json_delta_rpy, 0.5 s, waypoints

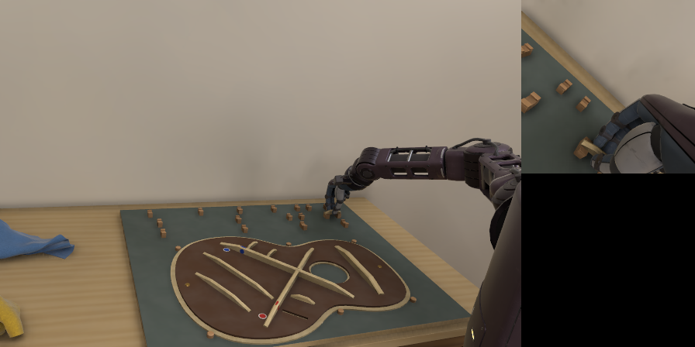R 444 -614 37, 3 -4 -100, 70 -72 5, 5, tips 13 30 105, 20 47 105, 5 47 106, -8 34 55, -18 33 50. Base. Camera 206 566 558, 34 -87 -35, -91 -40 13

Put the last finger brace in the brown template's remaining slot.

{"arm": {"position": {"x": -0.5, "y": 0.3, "z": 5.4}, "grip": 0.00, "thumb": {"thumb_x": -0.1, "thumb_y": 3.0, "thumb_z": -1.4}, "index": {"index_x": -1.1, "index_y": -4.9, "index_z": -0.8}, "middle": {"middle_x": 0.0, "middle_y": -3.1, "middle_z": -1.1}, "ring": {"ring_x": 0.0, "ring_y": 0.0, "ring_z": -2.0}, "little": {"little_x": 1.0, "little_y": 0.0, "little_z": -2.0}}}
